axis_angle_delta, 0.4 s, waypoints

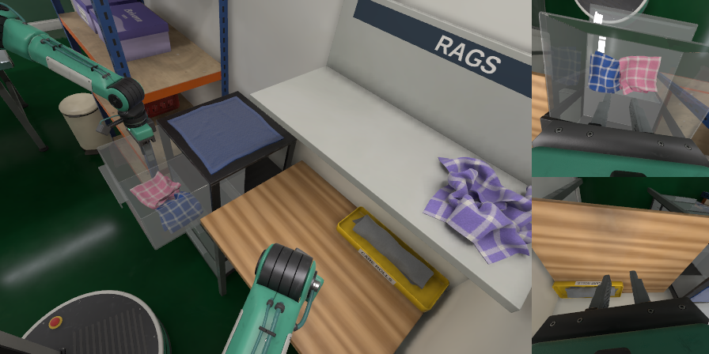R 668 -192 992, 37 22 -90, -51 86 0, 32. L 439 354 923, 3 -10 -99, -26 96 -10, 32. Base. Camera 464 -350 1575, 34 56 -76, 90 -42 9

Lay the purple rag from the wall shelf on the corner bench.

right position: 0.8 1.6 15.3; rotation: 0.31 -0.77 -0.56 1.4
left position: 3.9 -7.5 13.7; rotation: 0.44 -0.60 -0.67 9.6
